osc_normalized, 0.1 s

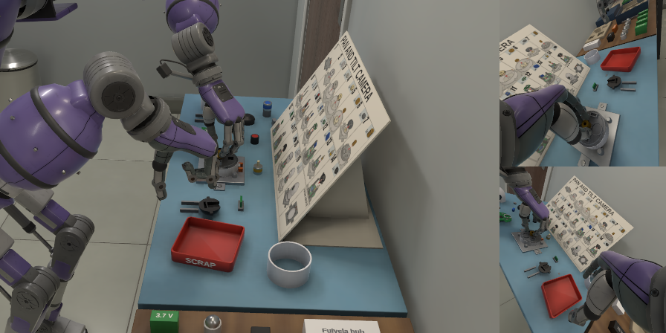R 536 -246 152, -1 0 -100, 82 57 -1, 46, tips 15 5 124, 15 88 125, 7 44 74, -10 40 66. L 528 33 59, -2 0 -100, -85 53 2, 15, tips 15 -32 124, 23 -62 126, 7 -62 125, -10 -40 65. Base. Camera 721 -887 633, -11 83 -55, 98 17 6

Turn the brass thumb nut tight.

[0.000, 0.000, 0.000, 0.000, 0.000, 0.000, 0.04, 0.000, 0.000, 0.000, 0.000, 0.000, 0.000, 0.000, 0.000, 0.000, 0.000, 0.000, 0.000, 0.001, -0.004, -0.004, -0.005, 0.007, 0.321, 0.70, 0.000, 0.000, 0.000, 0.000, 0.000, 0.000, 0.000, 0.000, 0.000, 0.000, 0.000, 0.000, 0.000, 0.000, 0.000]
